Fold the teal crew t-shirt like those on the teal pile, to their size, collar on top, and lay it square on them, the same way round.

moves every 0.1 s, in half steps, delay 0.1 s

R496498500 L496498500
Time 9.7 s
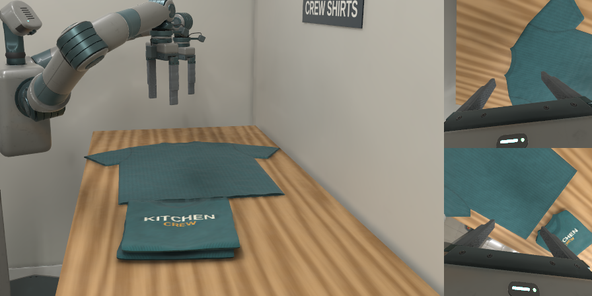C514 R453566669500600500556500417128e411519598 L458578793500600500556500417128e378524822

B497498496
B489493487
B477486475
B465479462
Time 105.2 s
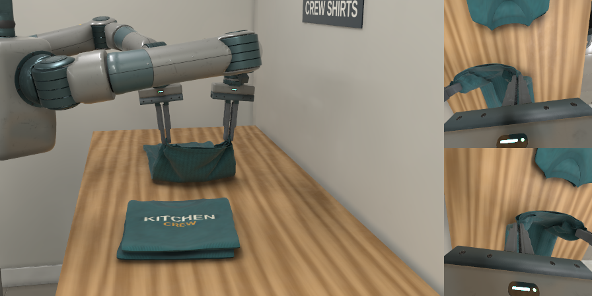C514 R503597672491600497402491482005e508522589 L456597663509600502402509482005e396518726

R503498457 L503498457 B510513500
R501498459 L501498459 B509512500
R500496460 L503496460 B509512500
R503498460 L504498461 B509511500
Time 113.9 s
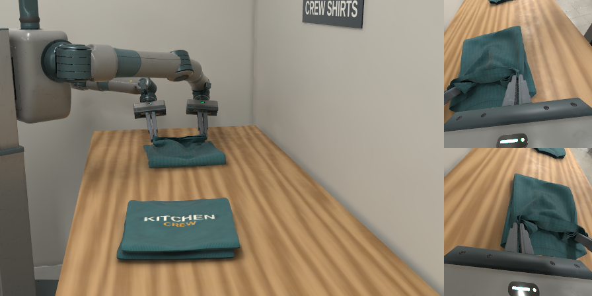C514 R479625789507569428402491482005e456548759 L431625780519569430402509482005e339573858

R493514515503500500500 L493512520
R494512513 L493512518
L495508512
R497502503503500500500
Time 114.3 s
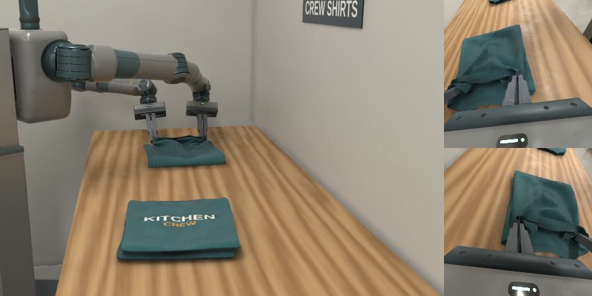C514 R478627792507570429402491482005e452551762 L430627783519568429402509482005e337574858

R498500499
hold
hold
hold
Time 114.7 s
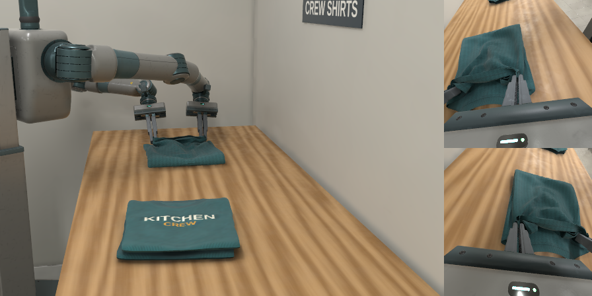C514 R478628792507570429402491482005e452551762 L430628783519568429402508482005e337575858

hold
R498498496
R500498494
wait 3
R501498498502500501510 L494498498500500500510
R506498500502500501517 L489498498503500500517
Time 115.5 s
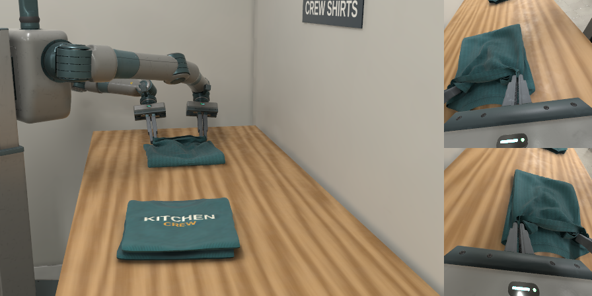C514 R478628792507571429402491482005e452551762 L430628783519568429402508482005e337575858

R507498501 L486498498
R507498504502498501508 L486498498503500500508
R505498504503498500500 L487498500
R505496507503498500504 L489498504503500500504
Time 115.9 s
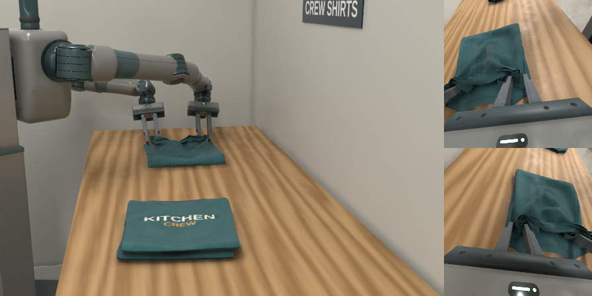C514 R480628793506571430402491482030e451552763 L428628784519569430402509482030e335574859

R502496513507500501500 L490496512507498501500
R500492518511502502503 L490494518511498502503
R496490526516502503500 L489492528514498502500
R495486530516502503503 L488488532516498503503
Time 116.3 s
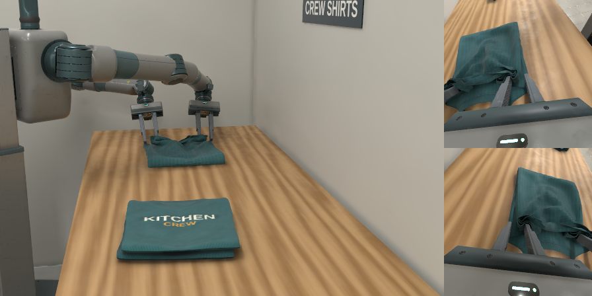C514 R481628795506573432402491481037e450552764 L427628785519571432402509482037e334573860

R494484529516502503500 L490484531516498503500
R495482525519502503500 L491482526517498504500
R495476515521502503500 L494476516523498504500
R499472504525502505500 L498472509527498505500
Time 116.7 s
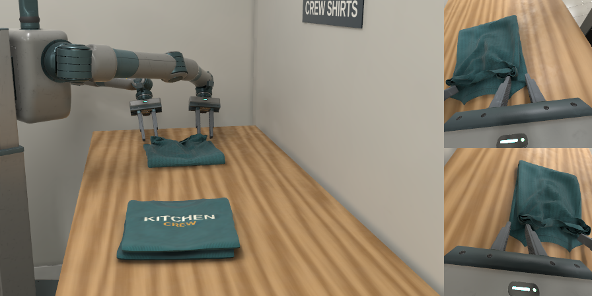C514 R480626800504578438402491482040e450549764 L425626790519576438402509481040e333568862

R498466499529502506500 L500464500532498506500
R498458496530502508503 L500458497533498505503
R498448496532504509500 L498450496534498506500
R498440493532504509500 L498442496534496506504
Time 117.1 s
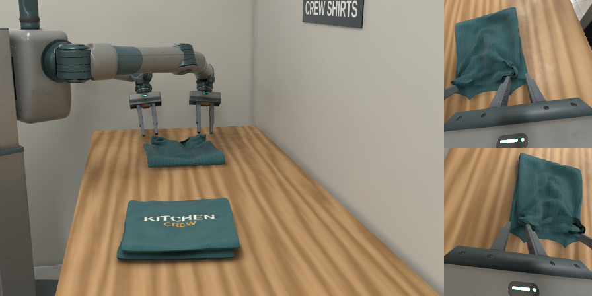C514 R480622801502586449402491481042e461541754 L425621791517585450402509482040e337558862

R498432493532504509500 L500434494534496506500
R501426490532504509500e553440419 L499428492534496506500
R499420489532504509500 L501422490534498506500
R500418487530504508503 L500422487533498505500
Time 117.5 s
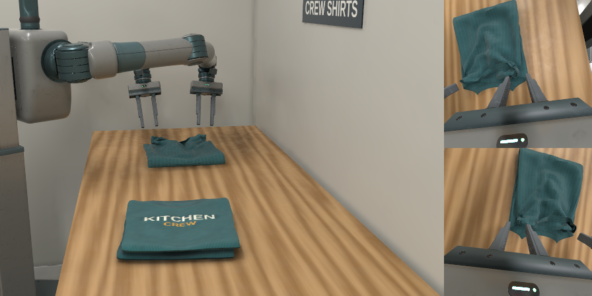C514 R480612801497593464402490481043e471531741 L425612791516593467402510481044e345545861

R499438489522502505500 L501438490524498502500
R498462493
R497484497
hold
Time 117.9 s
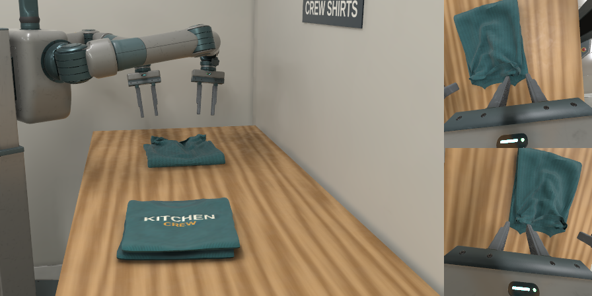C514 R480602799494597477402490481046e477524730 L425602789514597481402511482044e351533857

hold
hold
hold
hold
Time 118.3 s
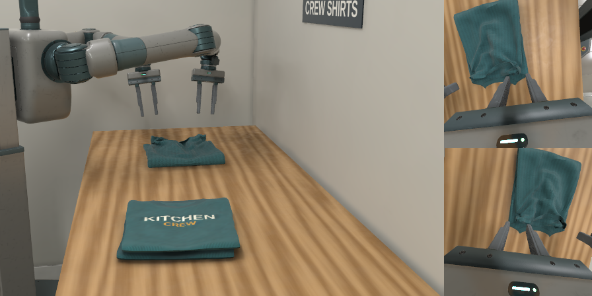C514 R480602799494597478402489481046e477524730 L425602789514597481402511482044e352532857

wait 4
R497498500
hold
hold
hold
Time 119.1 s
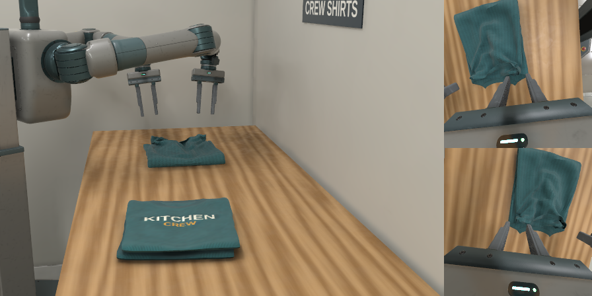C514 R480602799494597477402489481046e477524730 L425602789514597481402511482044e352532857

hold
B498496495
B491486482
B482472466
B475462453
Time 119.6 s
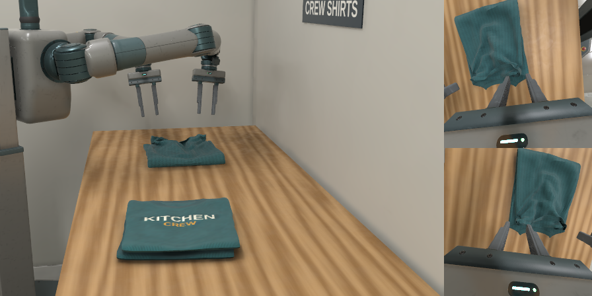C514 R482602796493597477402489483046e478524725 L427602786514597480402511483044e355532855

B474459450
B477465456
B486477472
hold
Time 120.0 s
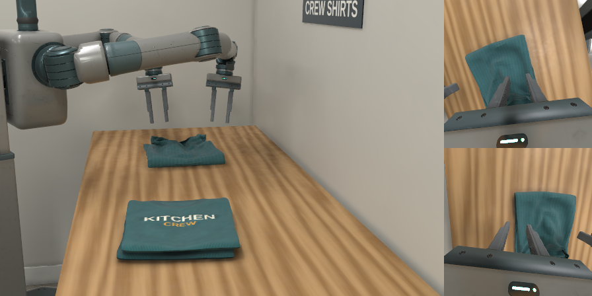C514 R497602753490597480401489496046e482523687 L440601751511597480401511497044e377532832

hold
hold
L499498497500500500500
hold
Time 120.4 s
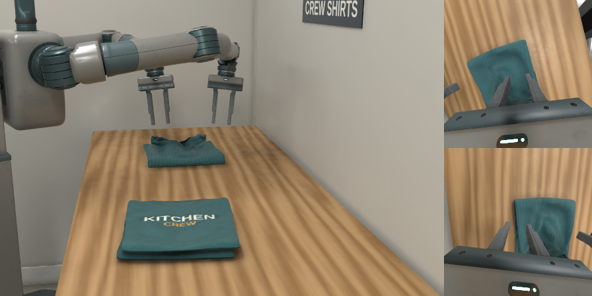C514 R497602752490597478401489498046e482524683 L441602751511597479401511498044e379533829

hold
L498498496
hold
hold
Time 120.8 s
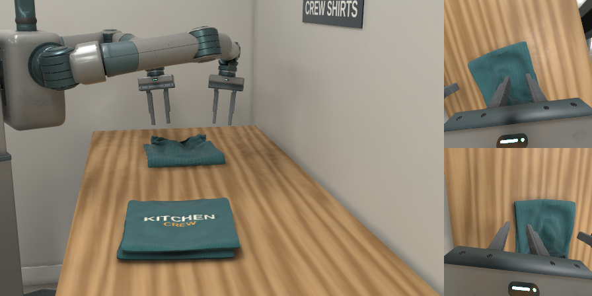C514 R497602749490597479401489498046e482524682 L441602748511597480401511498044e380532828

hold
hold
hold
R498498496502492501500 L496498495503506499500
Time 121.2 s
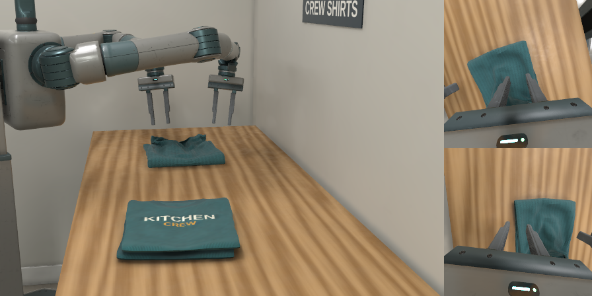C514 R497602750490597479401489498046e482524682 L441602749511597479401511498044e380532828

R498498496505486503500 L493500491507512497500
R496498495507478504500 L491500488509518496500
R495500492510474506500 L489500484512520496500
R495500490510470506500 L490500482512522496500
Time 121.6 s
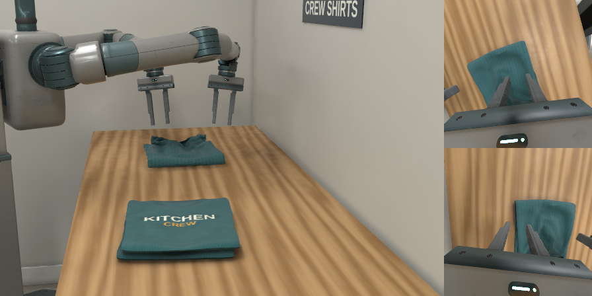C514 R497602750490597480401488492046e483524681 L441602748511598481401511503044e381532828

R496502491512468507500 L488502481515524495500
R496502491512466507500 L489504479515526495500
R497502489514464508500 L487504478516528493500
R496504488514462508500 L488504477516530493500
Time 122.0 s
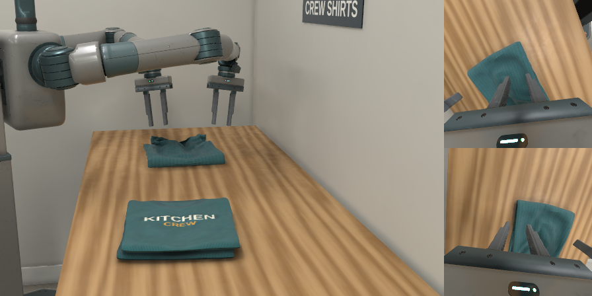C514 R497602749490598484404486475046e484525677 L439602746511598487402513516044e384530824

R495504485514458508500 L489506475517532494500
R495504485514456508500 L489506475517534494500
R495504485515456509500 L490508473520534493500
R498506485515454509500 L490508473520536493500
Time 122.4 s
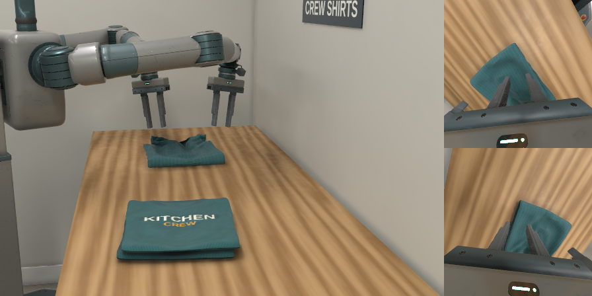C514 R496603747488599489412484455046e486526671 L438603742513599494407514533044e389528820

R496508484517454510500 L493508473520536493500
R497508482517452510500 L493508473517538494500
R496510484517452510500 L496510472516540496500
R497510482516452508500 L496512472515540498500
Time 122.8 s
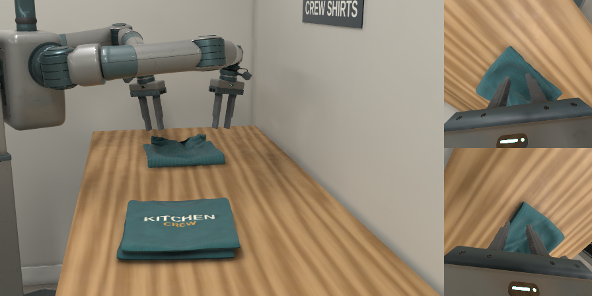C514 R496605744485599494427485434046e487529665 L437605738516599501415513551044e394526814

R496510484516450505500 L497512470514540499500
R498512480514450504500 L497514470513540501500e525496466
R496512479513450501500 L497514470512542503500e524494463
R496514479513452501500e503514479 L499516471511540502500
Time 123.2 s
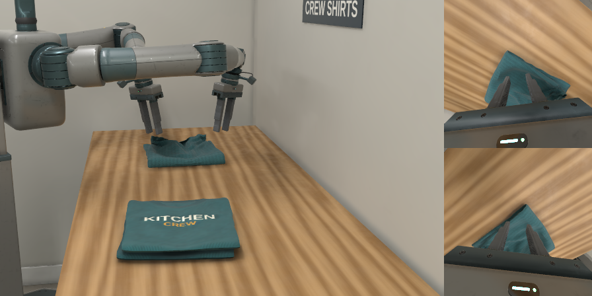C514 R496606741483598498447489416046e488532660 L437607733517598506428508569044e398525808

R496518479513454501500e503514476 L499516471511540502500
R498520480512454503500 L499516471511538502500
R498520480512454503500 L500516472511538502500
R498518480512456503500 L499518474511536502500
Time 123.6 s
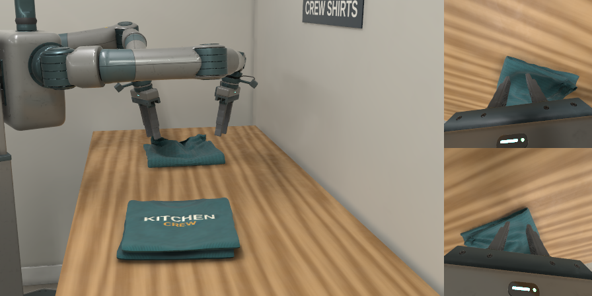C514 R496609738482598501470495405046e488534655 L437610729517598508444503583044e402524802

R498518480512458503500 L501518475511534502500
R498518480511460502500 L500518477509532501500
R498518480511464502500 L500516477509530501500
R499518483511466502500 L499516478508530502500
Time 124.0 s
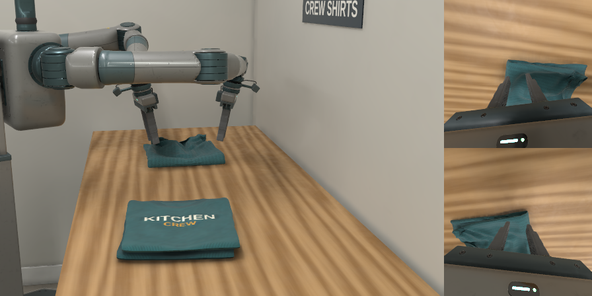C514 R497612735480598503493501400046e489537651 L438613725518598510461497592044e405525797

R498516485509468501500 L501516479508528502500
R498514485509470501500 L501514482506524501500
R497514486507474500500 L500514484506522501500
R499508490504482500500
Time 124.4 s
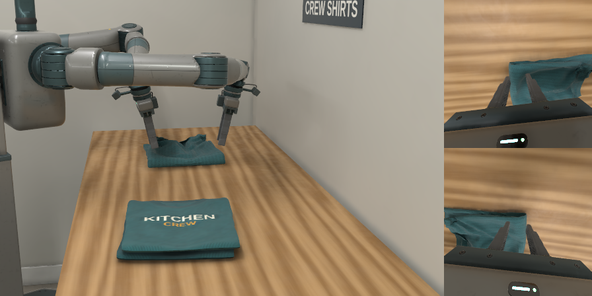C514 R497615732479598504510506401046e489540648 L438615722518598512475493597044e407526793

L497504493
R498500499
hold
hold
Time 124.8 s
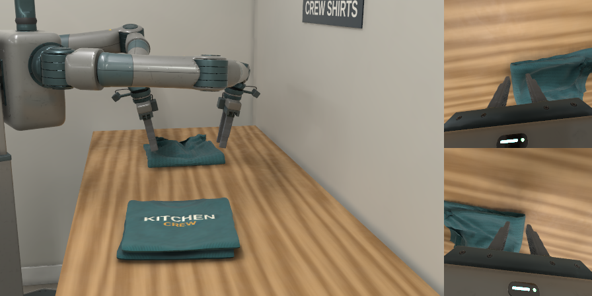C514 R497617731478597504518508402046e488541647 L438617720518598512481491598044e408526791

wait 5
L496498502
hold
hold
hold
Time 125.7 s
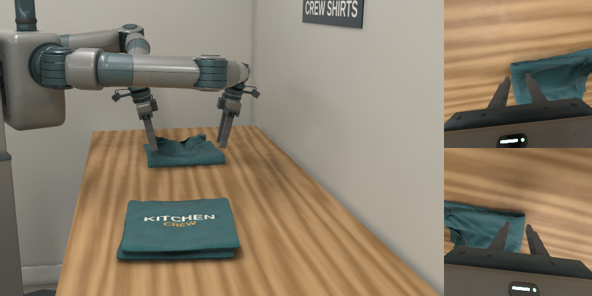C514 R497617731478597504518508402046e488541647 L438617720518598512481491598044e408526791

hold
R494508499 L498508499
R492520498 L499520497
R490536497 L500536496
R489544496502498501500 L502546497501502498503
R488550493 L504552498
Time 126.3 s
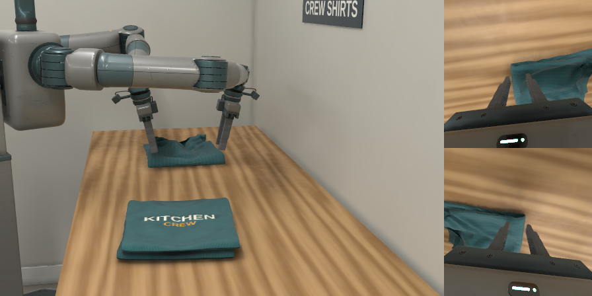C514 R496619731478597504518508402046e488542647 L438619720518598512481491598044e408528791

R488550493 L504552498
R489548496 L502548497
R489540496 L501540498498500499500
R492528498 L499528497
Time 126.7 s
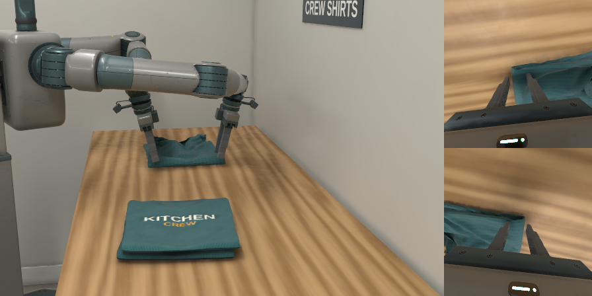C514 R495627730477597505519509402046e488547646 L439627720519597513482491598047e409534789

hold
hold
hold
hold
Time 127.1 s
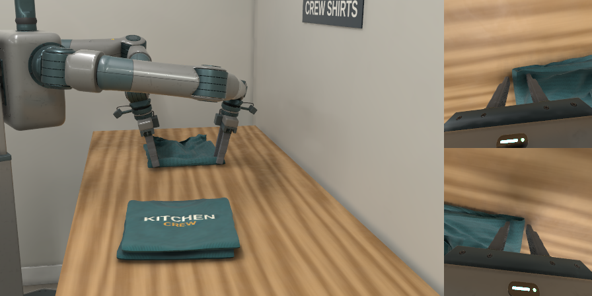C514 R494631730477597505519509402046e488549646 L439631719519597512482491598047e410537789

hold
L497500501
R497502501 L497502501
R497504501
R497506501 L497502501
R497504501 L497502501
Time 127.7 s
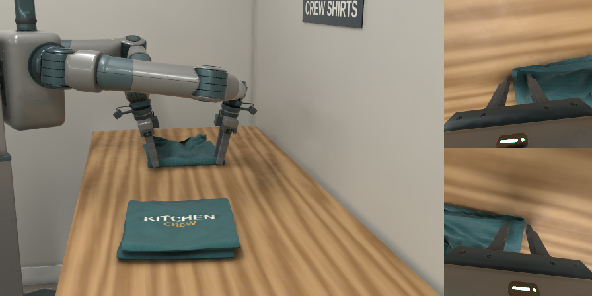C514 R494632730477597505519509402046e488549646 L439631719519597512482491598047e410537789

R497504501 L497502501
R497504501 L497504501
R497504501
hold
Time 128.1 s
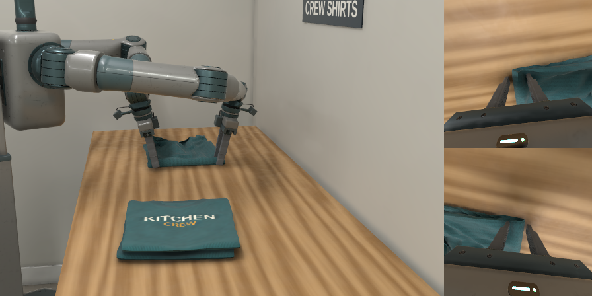C514 R494632730477597505519509402046e488549646 L439632719519597512482491598047e410537789

R497504501 L499502502
hold
R497504501498500499495 L499504502500500500494
R496502502 L498504503
R497504505498500499492 L497504505500500500491
R497504505 L497504505
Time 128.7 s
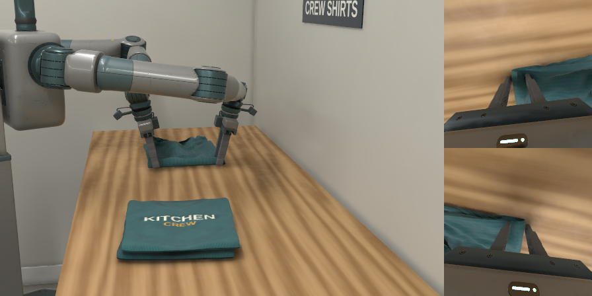C514 R494632730478597505519509402041e488549646 L439632720519597512482491598041e410538789

R497504505500500500492 L497504505498500499492
R496504507 L496504507
R494504506500500500496 L495504509498500499495
R496504507 L497504510
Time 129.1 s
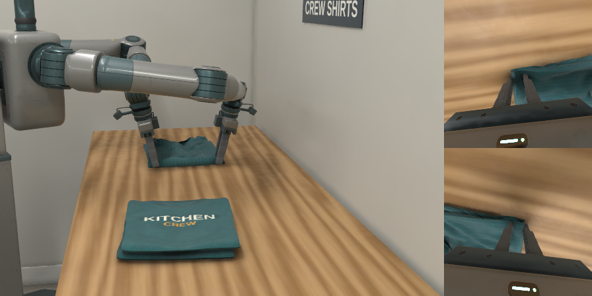C514 R494632731478597505519510402028e488550647 L439632720519597512482491598029e409538790

R496506507498500499493 L497504510500500500494
R495504509 L497504510
R496506507498500499495 L494504510500500500494
R495504509 L496504511
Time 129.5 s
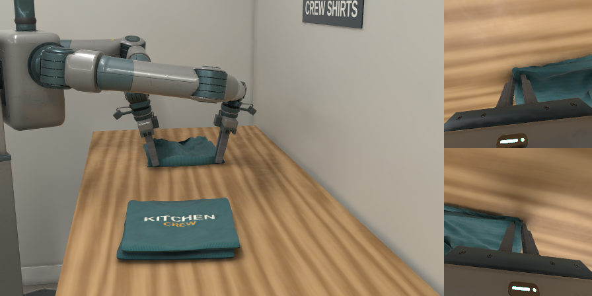C514 R494632732478597506519510402019e488550648 L439632721520597512482491598020e409538791

R496506507497500501495 L494504510500500500495
R495504509 L494504510
R496504507498500499495 L494504510500500500496
R496504507500500500500 L496504511
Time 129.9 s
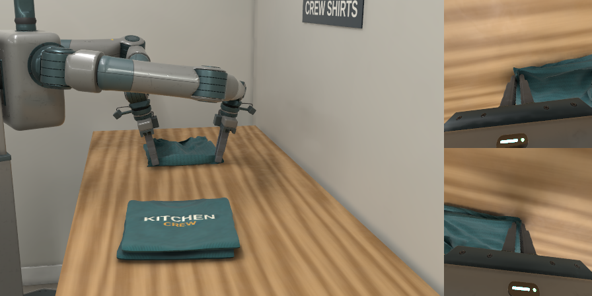C514 R494632733478597505519509402011e488550649 L439632722520597512482491598010e408537792

R496504507 L496504511
R495504509 L496506511
R495504509 L496504511
hold
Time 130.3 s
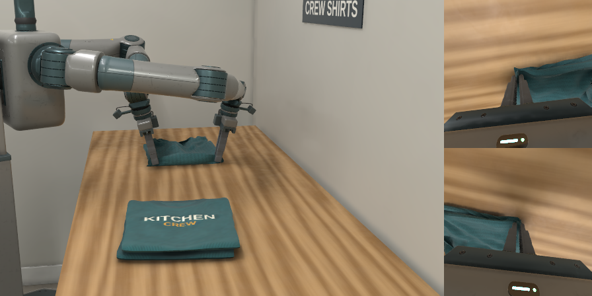C514 R493632734478597505519509402008e488550650 L439632724520597512482492598008e408537793

R497504505
hold
hold
hold
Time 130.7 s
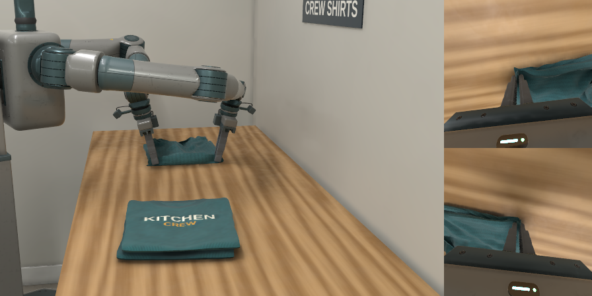C514 R493632735478597505519509402008e488550651 L439632724520597512482492598008e407537794

R495490504498500499500 L497492505
R496476507 L495476509499500502500
R497458510497502498500 L496458511
R496442511 L493444512496498502500
R495430513497502498500 L493432512
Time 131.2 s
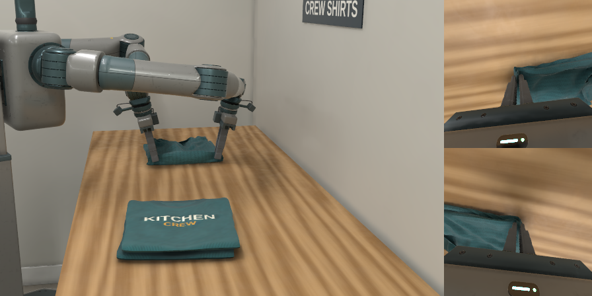C514 R493629736478597504519508402008e488549651 L438629726519597511482492598008e407536795

R493426515497500498500 L493428515497498501500
R493420519497500498500 L493422519496500500500
R494418522494500499500 L494420522496500500500
R493416526 L493418526496500500500e469446540
